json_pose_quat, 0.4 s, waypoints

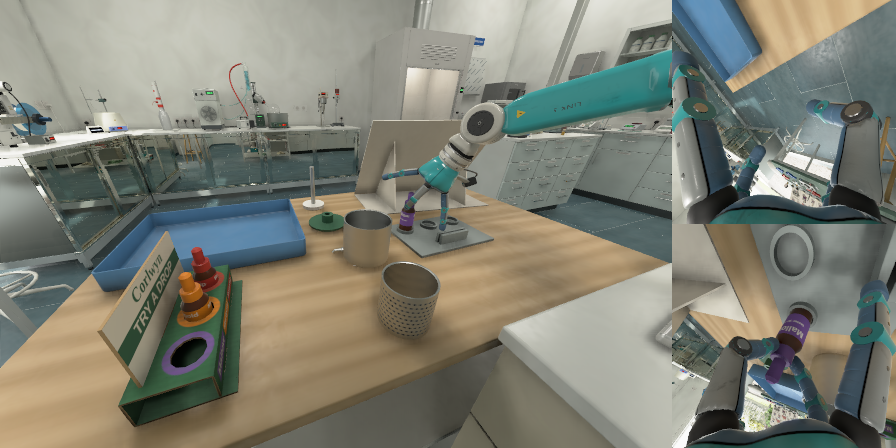R 556 -418 84, 45 27 -85, -51 86 0, 18, tips 0 -16 123, 91 0 112, 0 15 123, -91 0 112. L 438 345 195, 61 -12 -78, -78 -21 -58, 66, tips 0 40 120, 96 0 109, 0 -40 120, -95 0 110. Base. Head -24 27. Camera 160 -37 291, 81 -36 -45, -41 -91 0
{"right": {"position": [0.556, -0.418, 0.084], "rotation": [0.262, -0.254, 0.928, 0.073], "gripper": 0.018, "thumb": [0.000, -0.016, 0.123], "index": [0.091, 0.000, 0.112], "middle": [0.000, 0.015, 0.123], "ring": [-0.091, 0.000, 0.112]}, "left": {"position": [0.438, 0.345, 0.195], "rotation": [0.161, -0.722, 0.607, -0.290], "gripper": 0.066, "thumb": [0.000, 0.040, 0.120], "index": [0.096, 0.000, 0.109], "middle": [0.000, -0.040, 0.120], "ring": [-0.095, 0.000, 0.110]}, "base": [0.000, 0.000, 0.000], "head": [-0.420, 0.471]}

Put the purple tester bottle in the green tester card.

{"right": {"position": [0.557, -0.418, 0.088], "gripper": 0.003, "thumb": [0.000, -0.005, 0.118], "index": [0.083, 0.000, 0.119], "middle": [0.000, -0.001, 0.114], "ring": [-0.082, 0.000, 0.119]}, "left": {"rotation": [0.161, -0.724, 0.606, -0.288], "gripper": 0.067, "thumb": [0.000, 0.039, 0.119], "ring": [-0.096, 0.000, 0.108]}}
